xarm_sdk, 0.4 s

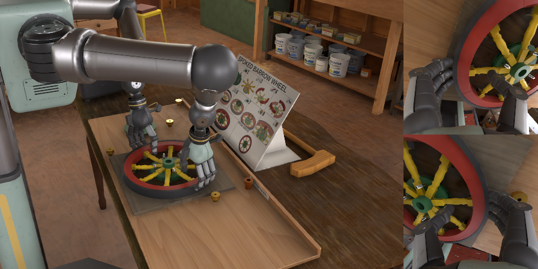R 422 -161 824, -6 18 -98, 34 -92 -19, 65, tips 0 -42 145, 23 40 147, 0 41 147, -23 40 147. L 340 66 820, 7 -20 -98, 34 -91 21, 64, tips 0 42 145, 23 -39 146, 0 -40 146, -23 -39 147. Base. Camera 20 -1168 1587, 34 80 -49, 92 -40 0
right.set_servo_cartesian([421.8, -160.5, 824.3, -168.9, -0.5, 20.2])
right.set_gripper_position(440)
right.move_thumb(0.0, -42.1, 144.7)
right.move_index(23.0, 39.6, 146.6)
right.move_middle(0.0, 40.9, 146.6)
right.move_ring(-23.0, 39.8, 146.9)
left.set_servo_cartesian([340.3, 66.4, 819.7, 167.8, 0.5, 20.5])
left.set_gripper_position(435)
left.move_thumb(0.0, 42.0, 145.0)
left.move_index(23.0, -38.9, 145.9)
left.move_middle(0.0, -40.2, 146.3)
left.move_ring(-23.0, -39.1, 146.6)
base.move(0.0, 0.0, 0.0)

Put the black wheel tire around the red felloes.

right.set_servo_cartesian([421.4, -160.5, 823.9, -168.9, -0.5, 20.2])
right.set_gripper_position(293)
right.move_thumb(0.0, -42.8, 144.7)
right.move_index(23.0, 29.0, 145.6)
right.move_middle(0.0, 8.4, 139.6)
right.move_ring(-23.0, 24.6, 144.9)
left.set_servo_cartesian([340.9, 66.1, 819.7, 168.0, 0.5, 20.5])
left.set_gripper_position(293)
left.move_thumb(0.0, 41.7, 145.0)
left.move_index(23.0, -28.2, 145.2)
left.move_middle(0.0, -10.4, 140.4)
left.move_ring(-23.0, -24.9, 144.8)
